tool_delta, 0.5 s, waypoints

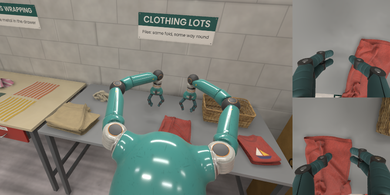R 327 705 1016, 0 100 -1, 99 0 -17, 42, tips 0 -30 145, 12 29 147, -12 28 147. L 96 700 1056, -1 100 0, 99 1 -17, 36, tips 0 27 145, 12 -26 147, -12 -27 147. Base. Camera 828, 2 52 85, 100 -4 0

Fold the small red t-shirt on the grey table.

R499500500500500500501t500501500i500500500m500500500 L500499500500500500500t500500500i500500500m500500500 B500496468
